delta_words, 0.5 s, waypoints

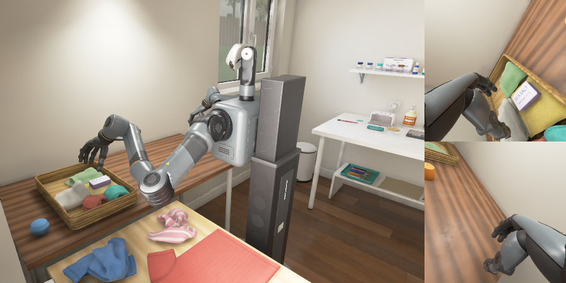R -79 492 1531, 6 100 -2, -96 7 28, 50, tips 17 14 124, 27 80 125, 6 80 125, -16 80 121. L -488 495 1000, -29 91 -30, 73 1 -68, 79, tips 17 1 124, 28 -94 125, 6 -95 125, -17 -94 121. Base. Camera 1378, 1 36 93, 100 -2 0

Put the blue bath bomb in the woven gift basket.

R right 0 open 1t500500500i500500500m500500500r500499500 L left 38 up 9 near 167 tipaway 4 ccw 6 tipright 3 open 3t500502500i500498500m500498500r500498500
